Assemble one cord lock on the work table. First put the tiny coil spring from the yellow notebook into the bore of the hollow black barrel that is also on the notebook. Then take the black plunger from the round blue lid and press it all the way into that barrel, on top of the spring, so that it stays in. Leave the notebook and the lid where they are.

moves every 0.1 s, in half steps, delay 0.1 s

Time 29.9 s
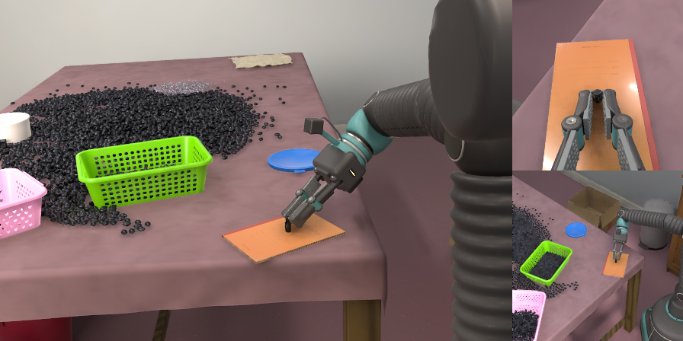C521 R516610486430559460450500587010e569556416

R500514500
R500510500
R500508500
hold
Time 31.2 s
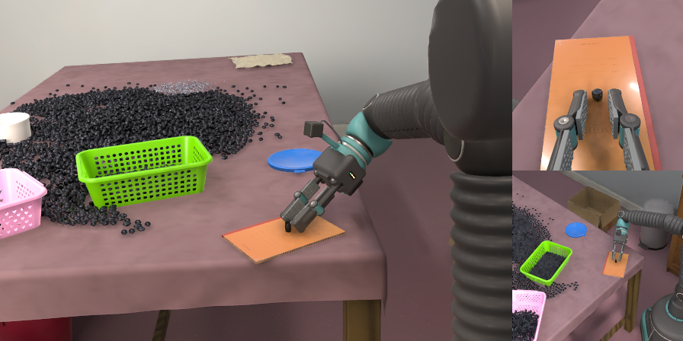C521 R516611486430560460450500587022e569556416

R500492500505500490500
R500488500510500482500
R497488499514500474500
R497486499519500470500
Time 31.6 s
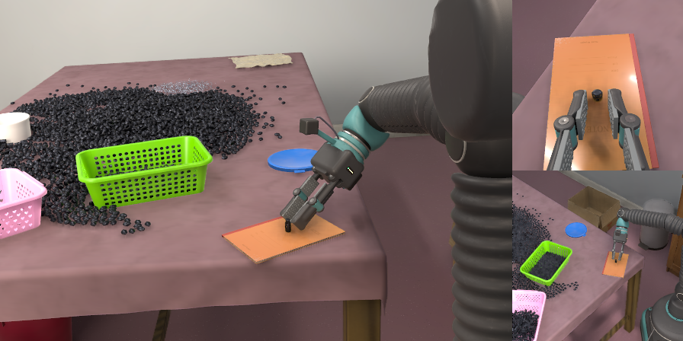C521 R515609486437568463450500587022e569555412

R497484499520500467500
R497486499518500466500
R497488499518500466478
R497490499519500468500
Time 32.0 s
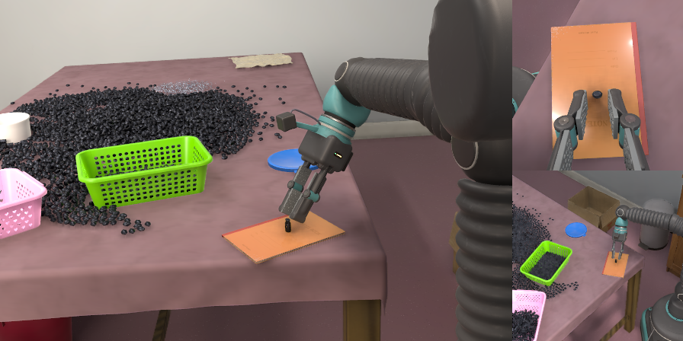C521 R515606486456586474450500587022e569555408

R497492499519500468500
R497498499519500468500
R497500497519500468500
R497502497519500468500
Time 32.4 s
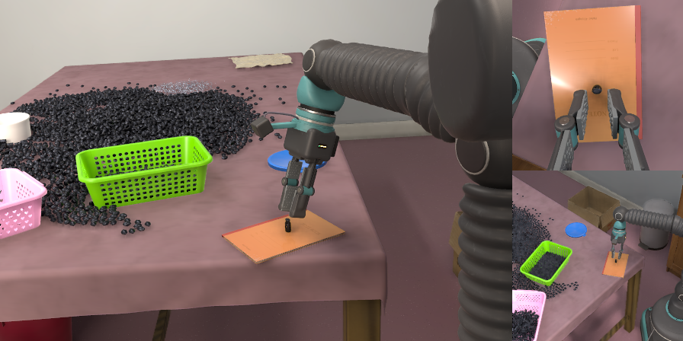C521 R514605485478597487450500587009e569555406

R495504498517500469500
R497504499515500476500
R497506499511500483500
R499508498506500492500
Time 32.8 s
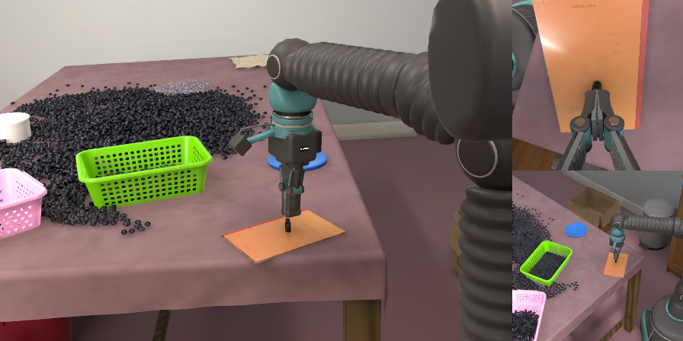C521 R514606485497600499450500587000e569555406

R500512500
R500512500
R500510500
R500510500
